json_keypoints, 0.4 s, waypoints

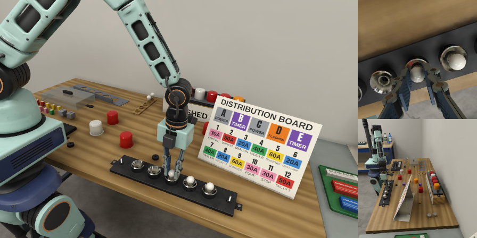R 198 -430 57, 0 0 -100, -6 -100 0, 23. Base. Camera -302 -612 558, 82 29 -49, 37 -93 8
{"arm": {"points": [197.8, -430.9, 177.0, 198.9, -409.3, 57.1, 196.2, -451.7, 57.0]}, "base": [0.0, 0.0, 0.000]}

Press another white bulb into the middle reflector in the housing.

{"arm": {"points": [198.6, -432.6, 179.0, 199.2, -415.5, 59.2, 197.1, -447.2, 58.9]}, "base": [0.0, -0.2, 0.000]}
